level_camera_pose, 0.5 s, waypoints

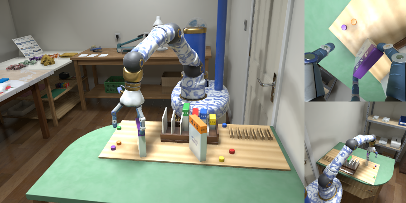R -107 461 897, -11 99 -1, 98 11 14, 115, tips 0 -63 147, 56 34 147, -58 35 146. Base. Camera 596, -2 38 92, 100 5 0
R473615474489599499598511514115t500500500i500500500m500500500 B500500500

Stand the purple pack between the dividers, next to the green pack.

R477599477489599499598511514099i495498500m508497501 B501500500
